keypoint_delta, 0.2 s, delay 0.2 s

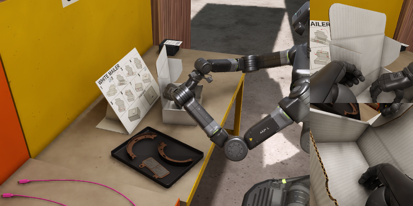R 116 992 1594, 0 100 1, -92 0 -39, 54, tips 15 12 125, 21 81 126, 4 81 125, -13 82 121, -28 84 109. L 73 854 1473, 34 68 65, 77 19 -61, 54, tips 15 -11 124, 22 -79 126, 4 -81 125, -12 -83 121, -27 -85 109. Base. Camera 1810, -3 52 85, 100 5 0

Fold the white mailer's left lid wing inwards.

R501510501498500499506500503t501503500i500505500m500500500r500500500l500500500 L497501503506499495501496503t500499500i499497500m501497500r500500500 B500500500
